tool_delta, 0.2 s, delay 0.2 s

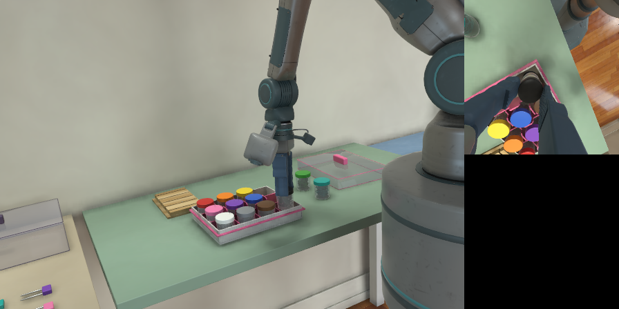R 88 399 996, -4 99 -12, -33 -12 -94, 39. Base. Camera 482, -3 28 96, 100 10 0

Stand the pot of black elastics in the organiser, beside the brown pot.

R501497524500499500495 B500500500
